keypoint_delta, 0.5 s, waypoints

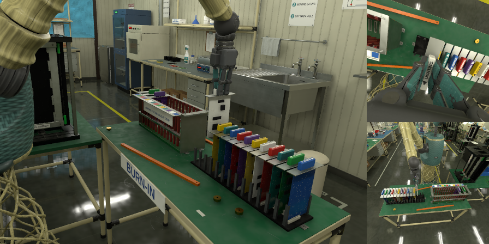R 147 215 1036, 0 100 0, 54 0 -84, 12. Base. Camera 538, 1 32 95, 100 -4 0

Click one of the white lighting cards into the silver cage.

R449407588507501488493501509 B500500500
